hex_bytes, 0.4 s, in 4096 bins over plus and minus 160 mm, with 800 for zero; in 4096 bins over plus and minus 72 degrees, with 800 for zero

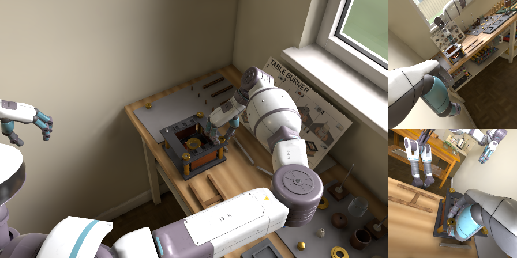R 101 967 816, 1 100 0, -97 1 -25, 17, tips 20 39 152, 34 78 154, 8 76 153. L -520 845 712, 1 100 1, -93 1 -36, 58, tips 21 -19 153, 30 -97 154, 6 -97 155. Base. Camera 1100, 0 75 66, 100 0 0

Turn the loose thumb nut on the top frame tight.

8087F57FB804800CBEFAC80780D7FD7FC7EE8038027F380180080080080080080083D800800800800800800800800800800800800
